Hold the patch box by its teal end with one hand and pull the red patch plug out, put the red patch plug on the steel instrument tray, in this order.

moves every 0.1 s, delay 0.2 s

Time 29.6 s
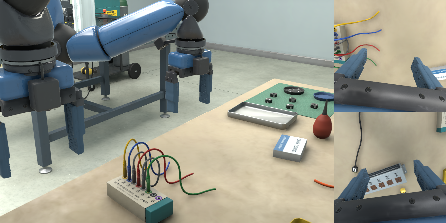C521 R458565369500600500576500565094e383527391 L514581469500600500576500565094e438545475

hold
B500500503
B502500512
B504499524
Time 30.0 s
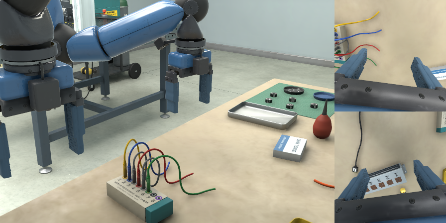C521 R458565369500600500576500565094e384527391 L514581469500600500576500565094e438545476

B505499535
R501500500 B506499545
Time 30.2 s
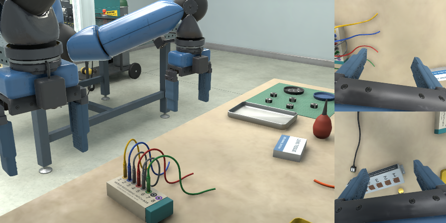C521 R461565372500600500573500568094e386527391 L513581474500600500573500568094e437545478

B508499555
B509499563
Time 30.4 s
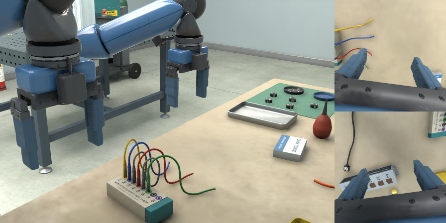C521 R468565378500600500569500573094e392527393 L513581484500600500569500573094e436545483

B509499569
B510499573
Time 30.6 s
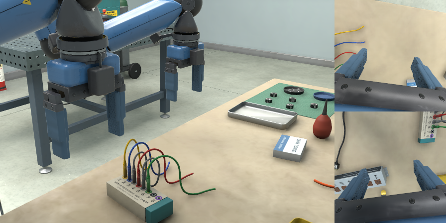C521 R476565388500600500561500579094e399527395 L511581497500600500561500579094e435545489

B511499575
B511499575
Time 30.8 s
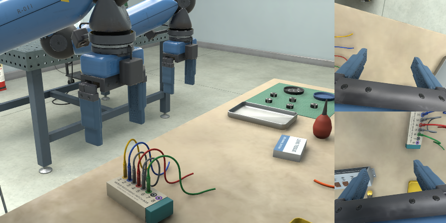C521 R485565401500600500552500585094e407527399 L507581513500600500552500585094e432545496

B510499573
B509499570
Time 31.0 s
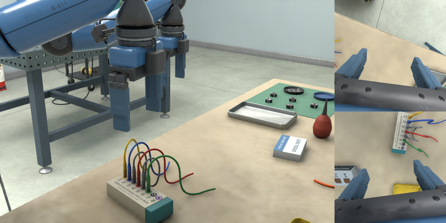C521 R490565411500600500544500590094e411527401 L502581525500600500544500590094e430545500

L499499500 B509499565
B508499557
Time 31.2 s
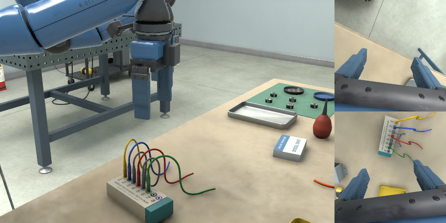C521 R496565425500600500534500594094e419527406 L495581540500600500534500594094e426545507

B507499548
B505499539
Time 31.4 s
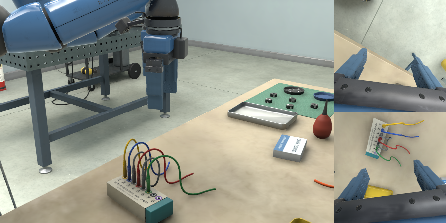C521 R500565441500600500523500597094e427527414 L486581554500600500523500597094e420545515

B504499528
B502500516
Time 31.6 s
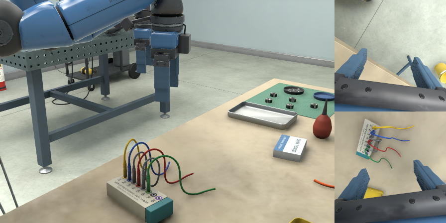C521 R501565447500600500518500598094e429527416 L481581560500600500518500598094e419545516

hold
hold
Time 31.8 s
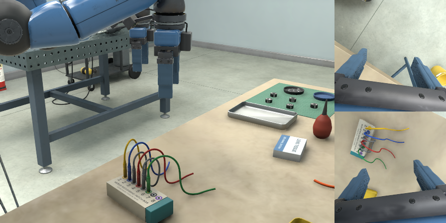C521 R502565452500600500514500599094e431527419 L478581564500600500514500599094e416545518

hold
hold
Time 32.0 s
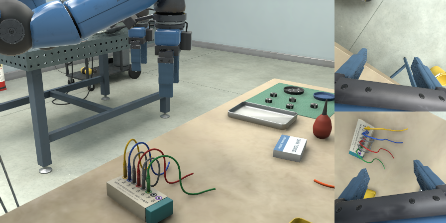C521 R502565453500600500514500599094e432527420 L478581565500600500514500599094e416545519

hold
hold
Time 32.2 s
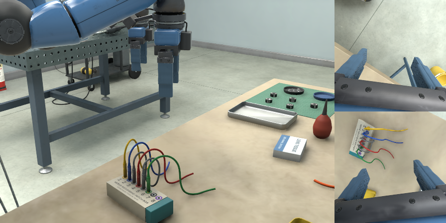C521 R502565453500600500514500599094e432527420 L477581564500600500514500599094e416545519

R500500497500496500500 L500499493500501499497
R500501494501490501497 L501498484501502498494
R500503488502481502500 L502497471502504497500
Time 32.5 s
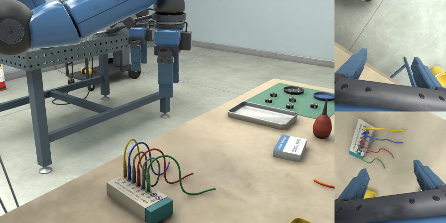C521 R502565452500600500513500599094e432527419 L478581564500600500514500599094e415546518

R500505482502473502500 L503495459503506495500
R500506478503467501500 L504495448502508495496
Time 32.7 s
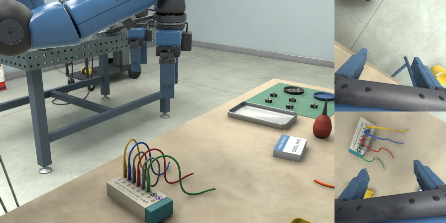C521 R502565451500600501506499600094e432527419 L478581561501600501515499599094e414546517

R500507476503463501496 L504495441501509495493
R501509474504461501500 L503496438501510496500
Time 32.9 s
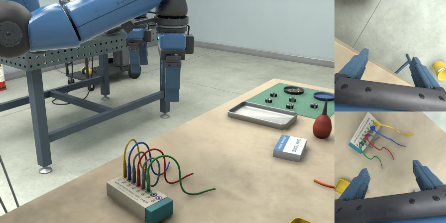C521 R502566448498600502486498599091e432528417 L479580552505600503520496598088e411548512

R501509475505460501500 L503497438500510497497
R501511476505460502500 L503499439499509498500
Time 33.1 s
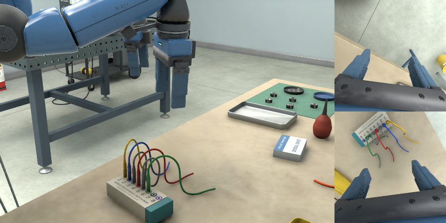C521 R502569441496600504452494587087e432529412 L480579536510599504528493596081e404550505

R501512476506460501496 L503500439498509499497
R501513475507460500500 L503501438498509500500
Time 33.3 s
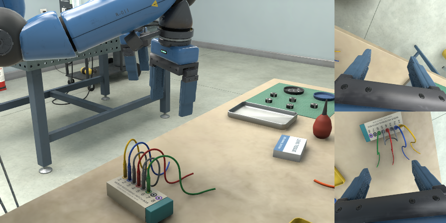C521 R503570436494600506433491574087e432530410 L480578525512599504533492594078e402550503

R501514474507461500500 L503501437498509501497
R501515475508461499500 L502502437498510502500
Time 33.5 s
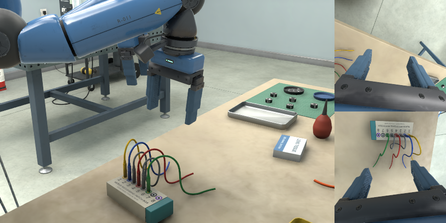C521 R503573431490599508414487550083e432530407 L481578512513599502540493592075e400551501

R501515475509461498497 L502503438498510502497
R501517475510461497500 L503504439499509503500
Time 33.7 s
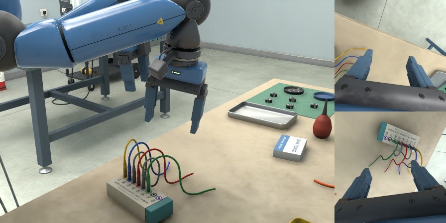C521 R503577424487598511402485513083e433530403 L482578495512599500548494588072e401550499

R501518476510462496500 L503505439499509503497
R500521480509466496500 L502506438499509504500
